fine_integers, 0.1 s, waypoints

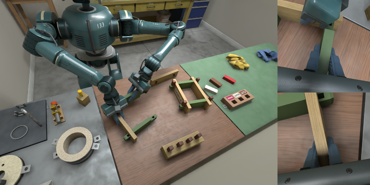R 584 87 30, 39 18 -91, 42 -91 0, 17. L 486 152 79, 26 -57 -78, -91 -41 0, 17. Base. Camera 883 55 634, -59 22 -78, 25 97 8
58434,8688,3020,-29096,-6335,-6491,1734,48565,15228,7934,22367,-14443,8003,1714,0,0,0

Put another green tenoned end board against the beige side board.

58360,8762,2942,-28995,-6489,-6331,30,49036,14146,5360,22446,-14210,8156,114,-6,28,4
